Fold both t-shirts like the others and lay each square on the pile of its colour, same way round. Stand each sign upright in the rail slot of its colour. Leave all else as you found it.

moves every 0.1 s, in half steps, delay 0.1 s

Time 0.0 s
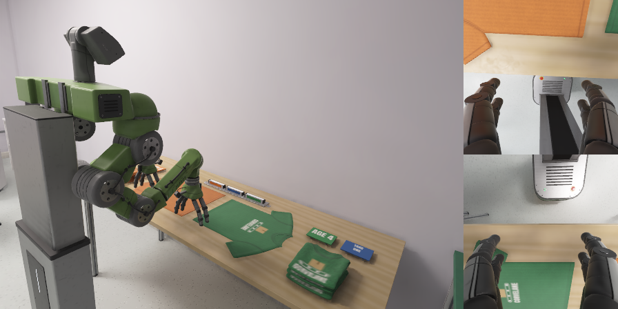C517 R466651514500600500420500560126t518426647i518574647m482574647r482426647e428613452 L405646564500600500580500440126t518574647i518426647m482426647r482574647e352611516

hold
L498500499 B502502500
B509507500
R498498499 B518515500
R498500506 B527522499
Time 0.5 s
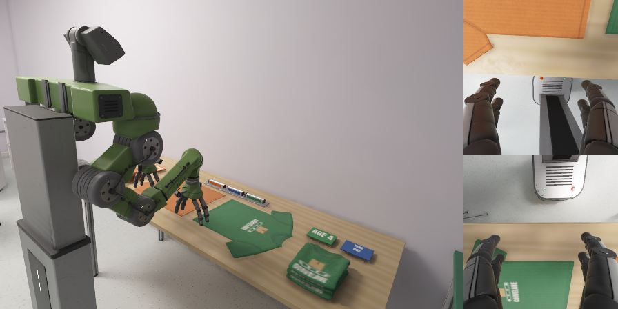C517 R466651516500600501420500560126t518426647i518574647m482574647r482426647e428613454 L405645565500600501580500440126t518574647i518426647m482426647r482574647e352611517

B534529499
B541534500
B547538500
B550541499
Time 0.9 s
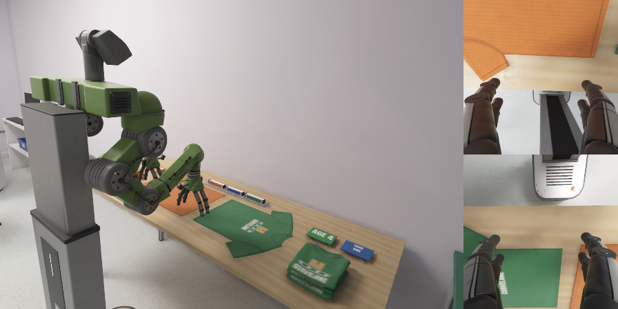C517 R465651537500600500420500560126t518426647i518574647m482574647r482426647e427613472 L404646586500600500580500440126t518574647i518426647m482426647r482574647e351611535

B552543499
B552543499
B551542499
B548540499
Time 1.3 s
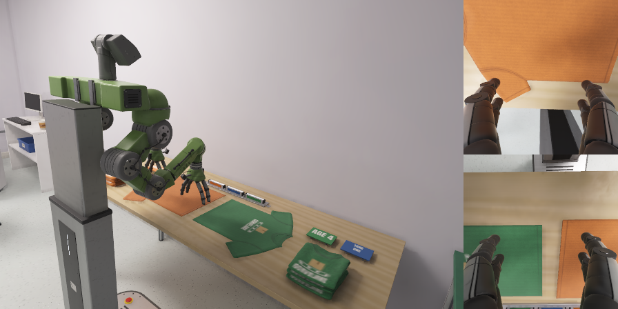C517 R464651565500600500420500561126t518426647i518574647m482574647r482426647e426613499 L403646615500600500580500440126t518574647i518426647m482426647r482574647e350611563

B544537499
B538532500
L500496494 B531526500
B523519500
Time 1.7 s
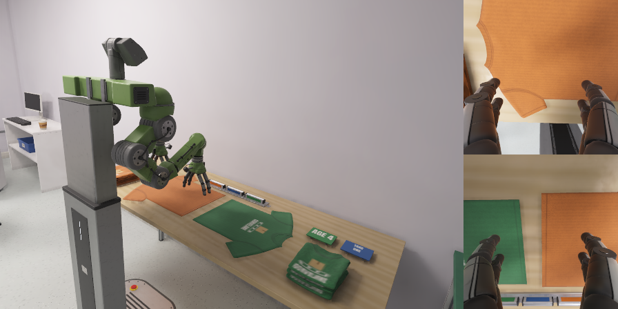C517 R463651589500600500421500561126t518426647i518574647m482574647r482426647e425613524 L402646639500600500580500439126t518574647i518426647m482426647r482574647e349610588

B515511499
hold
hold
hold
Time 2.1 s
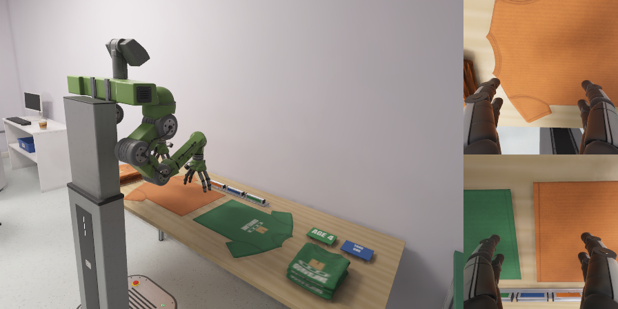C517 R463651595500600500421500561126t518426647i518574647m482574647r482426647e424613532 L403646645500600500580500439126t518574647i518426647m482426647r482574647e348610597

hold
hold
hold
hold
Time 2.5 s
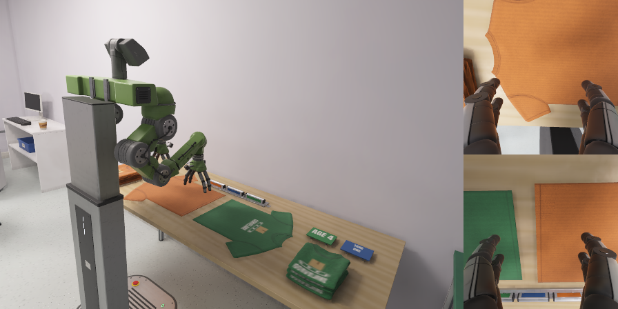C517 R463651594500600500421500561126t518426647i518574647m482574647r482426647e425613532 L403646644500600500579500439126t518574647i518426647m482426647r482574647e349610597

hold
hold
R501498498 L501498498t500499500i500501500m500501500r500499500
R504498507500492500500t500506500i500494500m500494500r500506500 L505498510500492500500t500494500i500506500m500506500r500494500
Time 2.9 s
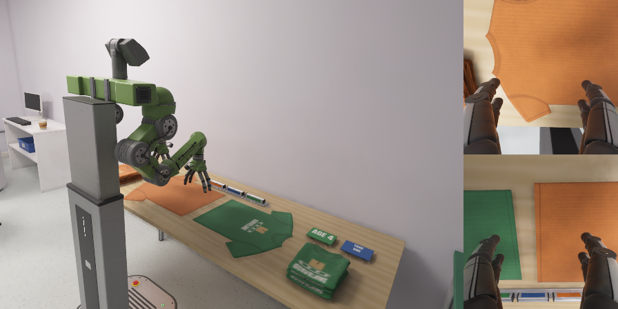C517 R463651594500600500421500561126t518426647i518574647m482574647r482426647e425613532 L403646644500600500580500439126t518574647i518426647m482426647r482574647e349610597

R508500515500486500500t500512500i500489500m500489500r500511500 L512500524500486500500t500488500i500512500m500512500r500488500
R512500522500482500500t500511500i500489500m500489500r500511500e513504520 L515502534500482500500t500489500i500512500m500512500r500488500
R514500525500478500500t500509499i500489499m500489499r500511499e515504525 L518502537500478500500t500491500i500511500m500511500r500489500
R515500525500476500500t500506500i500489500m500489500r500511500 L520500537500476500500t500494500i500511500m500511500r500489500
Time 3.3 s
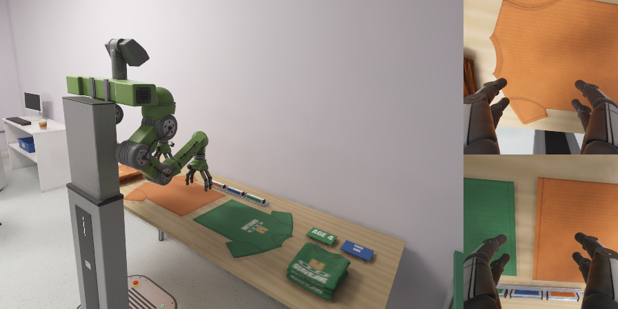C517 R465651598500600500415500552108t518438647i518562647m482562647r482438647e426613535 L405646650500600500585500448107t518562647i518439647m482439647r482561647e352611600

R517500526500474500500t500505500i500489500m500489500r500511500 L522500540502474499500t500495500i500511500m500511500r500489500
R517500528502472501500t500505500i500488500m500488500r500512500 L523500542502472499500t500495500i500511500m500511500r500489500
R519502528502470499500t500507500i500489500m500489500r500511500e519508528 L522502544501470498500t500493500i500511500m500511500r500489500e519502520
R518502530501470498500t500508500i500489500m500489500r500511500 L524504547500470500500t500492500i500511500m500511500r500489500
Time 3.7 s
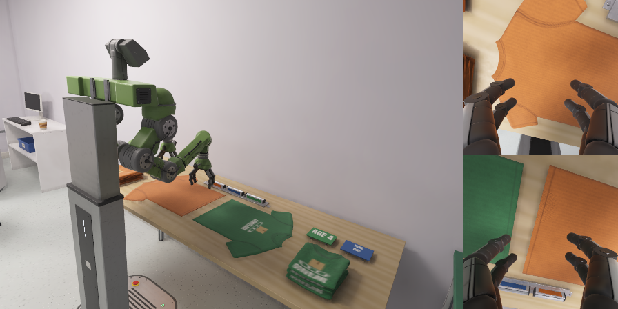C517 R469651604499600500406499534087t518445647i518548647m482548647r482452647e430612541 L410646659500600500594500466087t518555647i518451647m482451647r482549647e359612607

R520502531501468498500t500509500i500488500m500488500r500512500 L525504549502468501500t500491500i500512500m500512500r500488500
R519502533502466501500t500509500i500488500m500488500r500512500 L527504550502466499500t500491500i500512500m500512500r500488500
R520504531502466501500t500509500i500488500m500488500r500512500 L526506547502466499500t500491500i500512500m500512500r500488500
R522502532502464499500t500508500i500495500m500495500r500505500 L528508546502464499500t500492500i500505500m500505500r500495500
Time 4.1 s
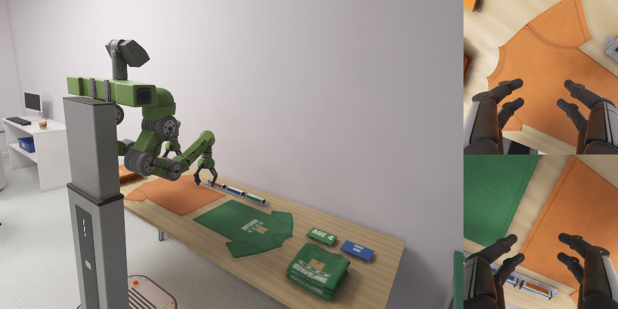C517 R473652611499600500401499510063t518456647i518535647m482535647r482465647e434613548 L416648669499600499599500490063t518544647i518465647m482465647r482535647e366611615

R522504532501464498500t500511500i500495500m500495500r500505500 L528510546502464499500t500490500i500505500m500505500r500495500e528500538
R522504532500464500500t500512500 L528508546501464498500t500488500
R520504531502464501500t500505499i500489498m500489498r500511498 L529508544501464498500t500494498i500512497m500512497r500488497
R521506529502466499500t500501500i500499500m500499500r500501500 L529512542502464499500t500498500i500501500m500501500r500499500e529500536
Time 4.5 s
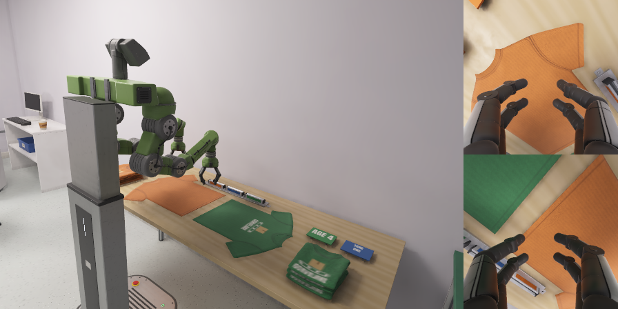C517 R478653618499600499401499483044t518469647i518529647m482529647r482471647e438611555 L422650680499600499599501516044t518531647i518471647m482471647r482529647e373611624

R523506530502466499500t500503499i500496499m500496499r500504499 L530512540502466499500t500497499i500503499m500503499r500497499e526496533
R521508527501468498500t500503501i500504501m500504501r500496501 L528514538502468499500t500498501i500496501m500496501r500504501
R521510527501472498500t500503500 L527514535502472499500
R519512527502474501500 L527516535502474499500
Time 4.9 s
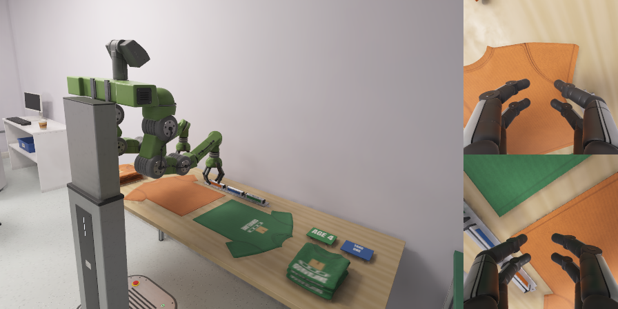C517 R483655625500600499408500460038t518472647i518526646m482526646r482474646e442610561 L429653689499600499592501540038t518528646i518474646m482474646r482526646e379610632

R520516525502474501500i500501500m500501500r500499500 L526520533501474498500
R518518524501476498500 L524522532501474498500i500499500m500499500r500501500
R518518522501476498500 L523522530502476499500
R517518522502476501500 L521524527502476499500
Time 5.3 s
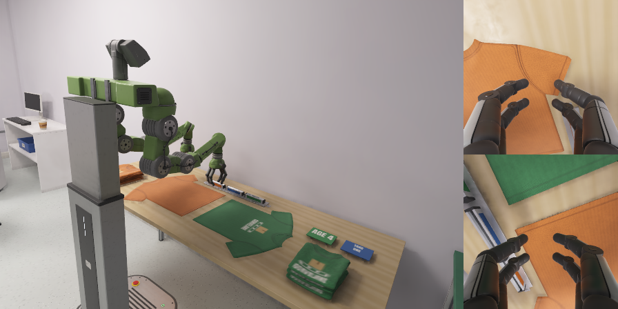C517 R487659631500600499417499444039t518472646i518528647m482528647r482472647e446610566 L434658696499600499583501556040t518528647i518472646m482472646r482528646e385610638

R515518519502478501500 L520524525502478499500
R514518517502480499500 L518522522502480499500
R514520515501480498500 L518522522502480499500
R513518514501482498500 L515522519501480498500
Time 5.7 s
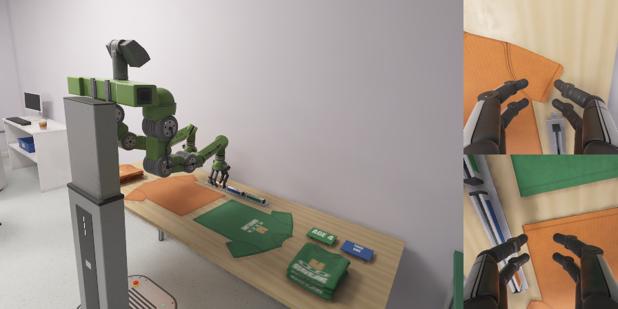C517 R491664635500600500428499431039t518472646i518528647m482528647r482472647e449610570 L439663702499600500573501569040t518528647i518472646m482472646r482528646e389610643

R511516514502484501500 L514520517501482498500
R509514511502484501500 L511516514501486498500
R508512509501486498500 L509512511502488499500
R503506503 L505506506
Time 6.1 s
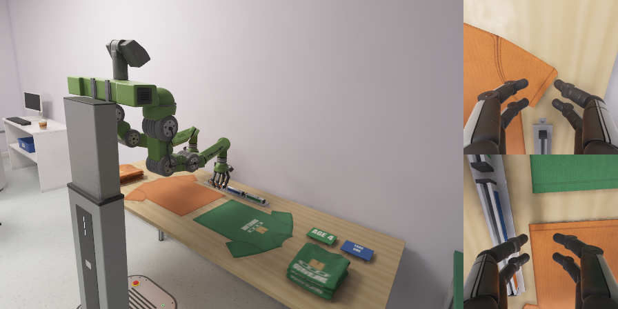C517 R494667638500600500437499423039t518472646i518528647m482528647r482472647e451610573 L442667706500600499564501577040t518528647i518472646m482472646r482528646e391608647

R500500500
R499498498502500501500
R499498498 L499498498500500500500
hold
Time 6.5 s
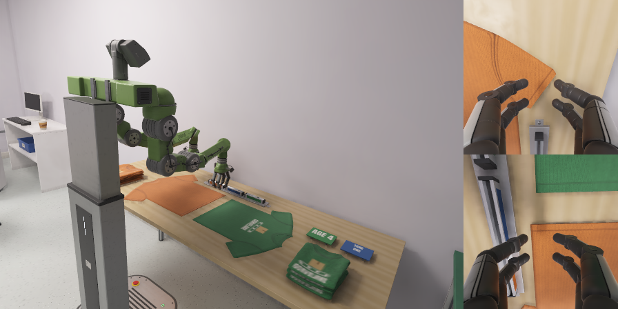C517 R494668639500600500438500421039t518472646i518528647m482528647r482472647e452611574 L442668706500600500562500578040t518528647i518472646m482472646r482528646e392608647

hold
hold
hold
L497498497
R497496497 L495498496
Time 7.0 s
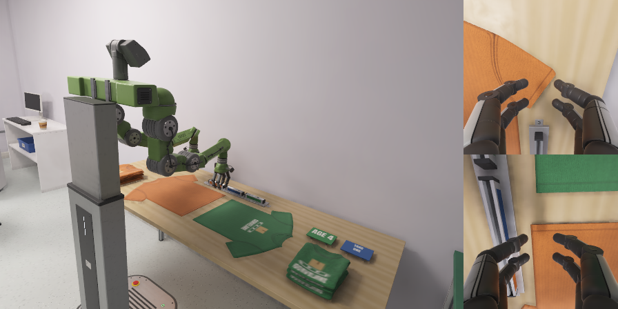C517 R494668639500600500438500421039t518472646i518528647m482528647r482472647e452611574 L443668707500600500562500578040t518528647i518472646m482472646r482528646e392607648

hold
R499498498
hold
hold
R498504499 L499502498
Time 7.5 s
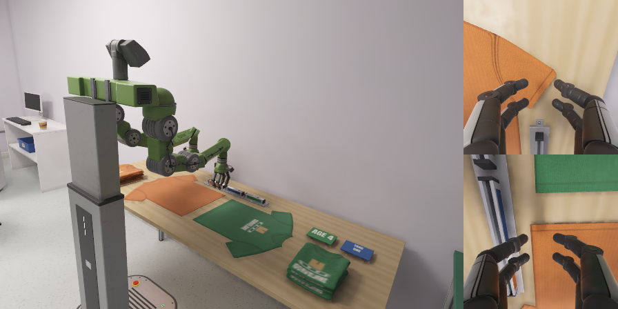C517 R494668639500600500438500421039t518472646i518528647m482528647r482472647e451611574 L442668706500600500562500578040t518528647i518472646m482472646r482528646e392608647

R498508499 L498508499
R500512500 L500512500
R500514500 L499514502
R500518500 L499516502
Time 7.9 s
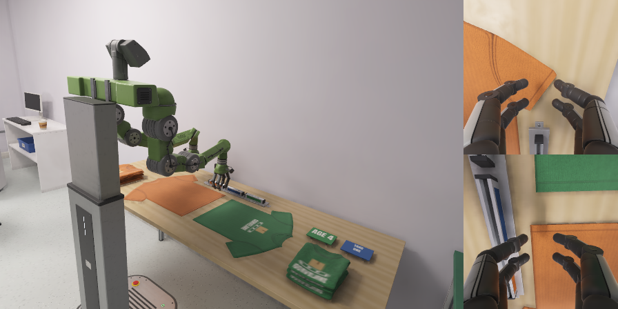C517 R494670639500600500438500421039t518472646i518528647m482528647r482472647e452611574 L442670707500600500562500578040t518528647i518472646m482472646r482528646e392608648

R500518500 L499518502
R500520500 L499518502
R499520502 L500518500
R499520502500502500500 L500518500
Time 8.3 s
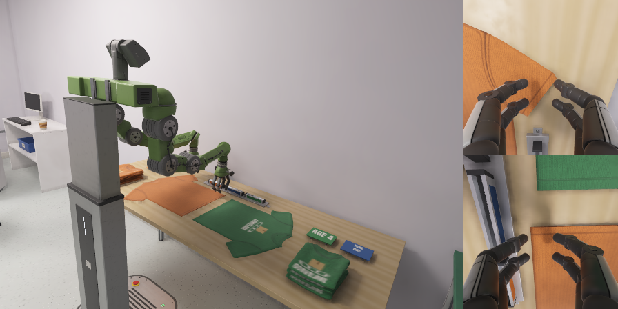C517 R494674639500600500438500421039t518472646i518528647m482528647r482472647e452613574 L443674708500600500562500578040t518528647i518472646m482472646r482528646e393608648

R499518502 L499518502
R500518500 L499516502
R500516500501500498500 L500516500
R500512500 L498514499
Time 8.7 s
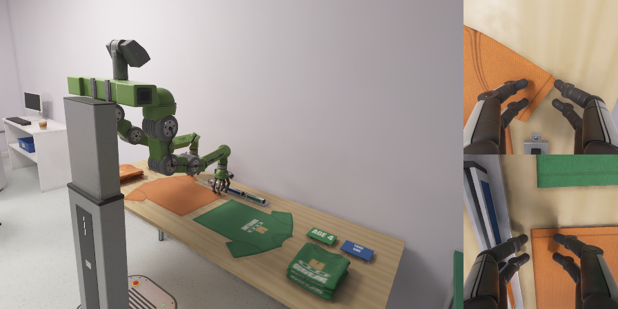C517 R494679640500600500438499422039t518472646i518528647m482528647r482472647e452614575 L443678708500600500562500578040t518528647i518472646m482472646r482528646e393607649

R498508499 L498510499
R498506499
hold
hold
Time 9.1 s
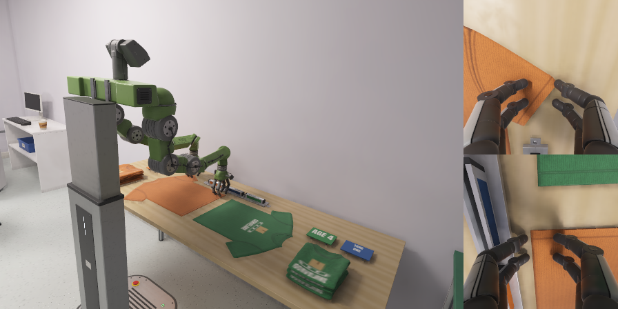C517 R495680640500600500438500422039t518472646i518528647m482528646r482472647e452615575 L443680708500600500562500578041t518528647i518472646m482472646r482528646e394607650

hold
R499502498
hold
R499504498t500505500i500495500m500495500r500505500 L497502497t500494500i500505500m500505500r500495500
R497506495 L495504496
R495508494r500505500 L495504494t500494500
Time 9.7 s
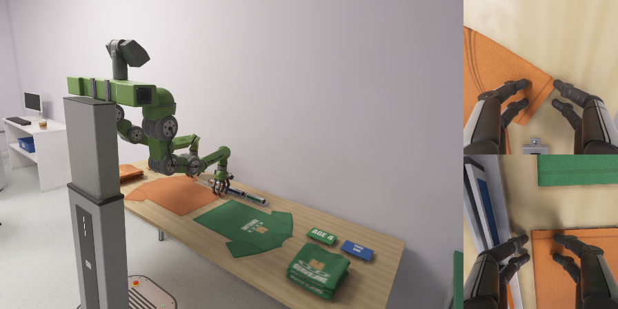C517 R494680640500600500438500422036t518475646i518527646m482527646r482474647e452615575 L443680708500600500562500578036t518525647i518473646m482473646r482526647e393607650

R495508494t500505500i500495500m500495500r500505500 L495504494t500494499i500504500m500504500r500495500
R495508494i500496500m500496500r500505500 L495504496t500494499i500504500m500504500r500495500
R495506494t500505500i500496500m500496500r500505500 L495504496t500495500i500504500m500504500r500495500
R495506494t500505500i500496500m500496500r500505500 L495504494t500496500i500504500r500495500
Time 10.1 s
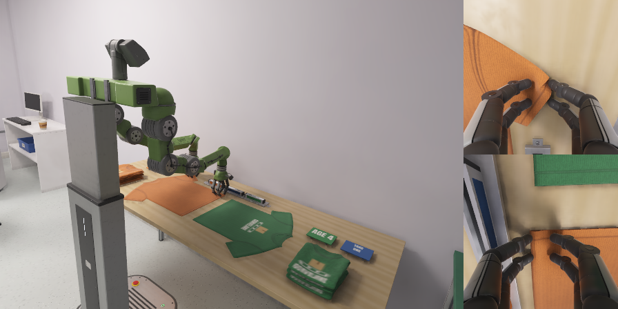C517 R494680639500600500437500422025t518480646i518522646m482522646r482480647e452615575 L442680707500600500562500578024t518518646i518478646m482478646r482520646e393608649

R495506494i500496501m500496501r500505500 L495504494t500496500m500504500r500495500
R495506494t500505500r500505500 L495504494t500495500i500503501m500503501r500495500
R495506494t500505500i500496501m500496501r500505500 L495504494t500496500i500503501m500503501r500495500
R494508492i500495500m500495500r500505500 L495504494t500496500i500503501m500503501r500495500
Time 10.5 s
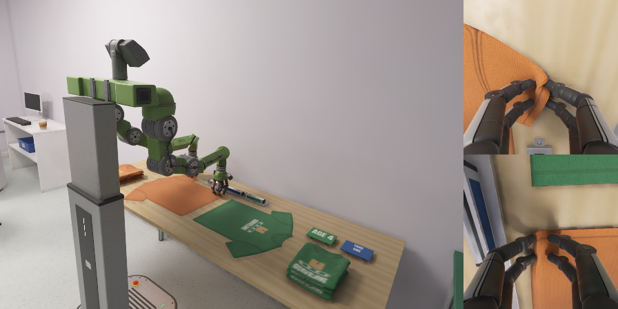C517 R493680638500600500437500422016t518486646i518518646m482518646r482486647e451616574 L441680707500600500562500578014t518513646i518483646m482483646r482515647e392610648

R494508492t500505500i500495500m500495500r500506500 L495504494t500496500i500504500m500504500r500495500
Rt500505500i500495500m500495500r500506500 L495504494t500496500i500504500m500504500r500495500
R495508494i500496500m500496500r500506499 L495504494t500496500i500504500m500504500r500495500
R495508494t500505500i500496500m500496500r500506499 Lt500495500i500504501m500503501r500495500
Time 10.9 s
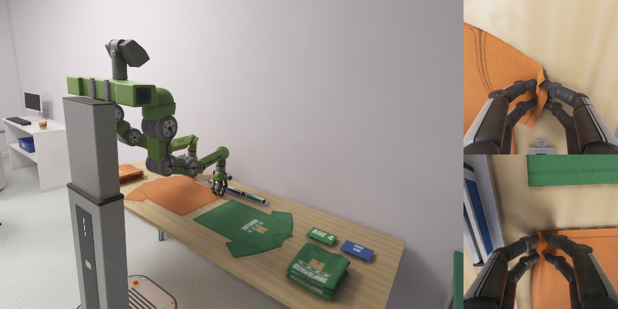C517 R492680638500600500437500422006t518492647i518513646m482513646r482491647e450616573 L441680706500600500562500578005t518508646i518487646m482487646r482509647e391611647

Rt500505500i500496500m500496500r500506499 Lt500495500m500503501r500495500
Rt500505500i500496501m500496501r500506500 L499504498t500494500i500504501m500504501r500495500
Rt500506499i500495500m500495500r500506499 Lt500493499i500501500m500505500r500494500
Rt500503498i500498499m500498499r500503498 Lt500498498m500506499r500494499
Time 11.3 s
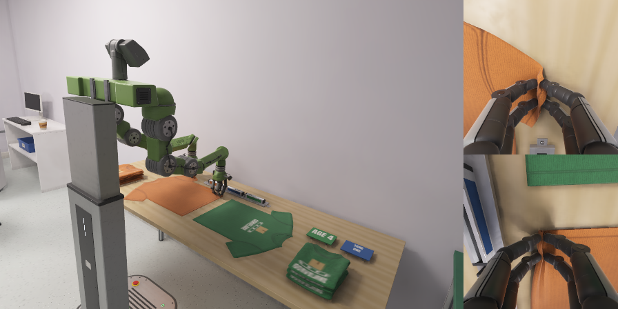C517 R492680637500600500437500422002t518494648i518512647m482512647r482494648e450616572 L440680705500600500562500578002t518506648i518488647m482489647r482506648e391611647

Rt500513494i500483493m500484493r500518491 Lt500491496i500510496m500509496r500490495
Rt500522488i500471484m500471484r500530482 Lt500482490i500525488m500523488r500476486
Rt500528482i500463476m500463476r500538473 Lt500473485i500536479m500535479r500465476
Lt500471482i500539476m500538476r500462472
R497508495t500527483m500464477r500537474
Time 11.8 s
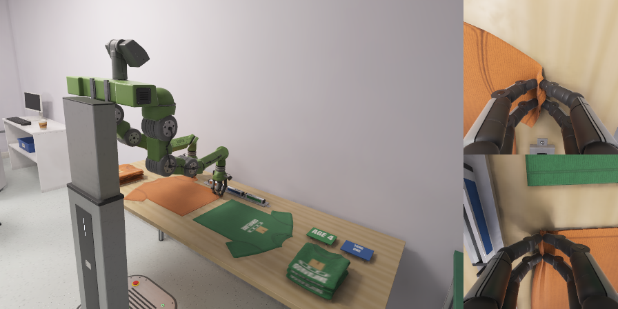C517 R492680638500600500437500422000t518496647i518511646m482510646r482495647e450616573 L440680706500600500562500578000t518504648i518488647m482490647r482505648e391612647

Ri500463477 Lr500462473
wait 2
R497504495 L499498498
R497500495 L497490497
R497496495 L497482497
R497490495 L495474494
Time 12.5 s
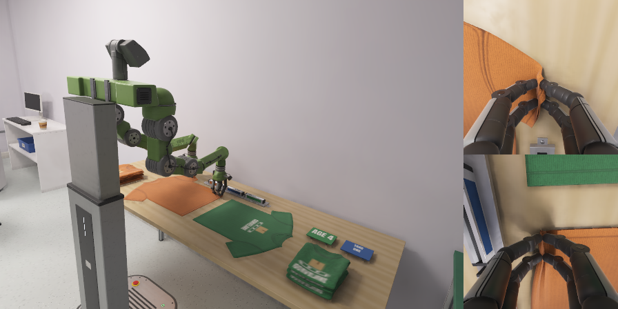C517 R492680637500600500438500422000t518496647i518511646m482510646r482495647e450616572 L440680705500600500562500578000t518504648i518489647m482490647r482505647e391612646

R495486494 L496466493
R495482494 L493464489
R495482494 L491462489
R495484494 L489464488
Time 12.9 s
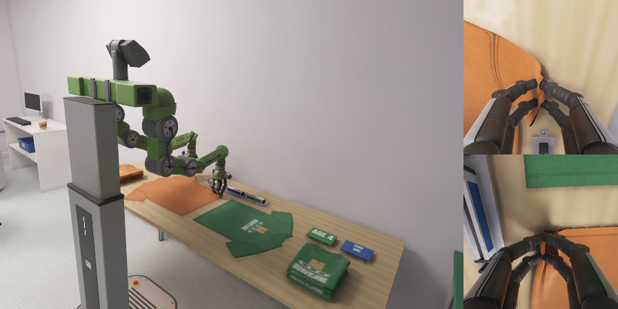C517 R492677637500600500437500422000t518496647i518511646m482510646r482495647e449616571 L440673704500600500562500578000t518504648i518489647m482490647r482505647e389612645

R495484494 L487464486
R495484494 L486466483
R494486492 L487470481
R494490492 L488474484
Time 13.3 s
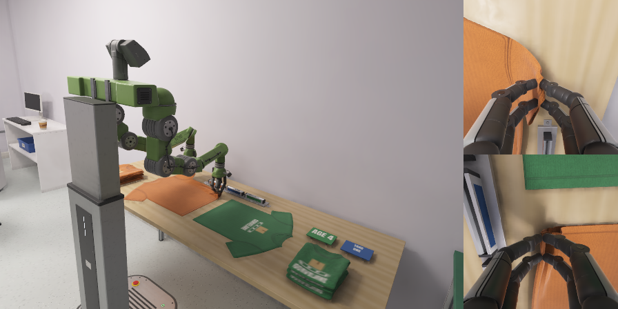C517 R491674636500600500438500422000t518496647i518511646m482510646r482495647e449615571 L437666702500600500562500578000t518504648i518489647m482490647r482505647e387613643

R495494494 L492484491
L497494497
R500498500
hold
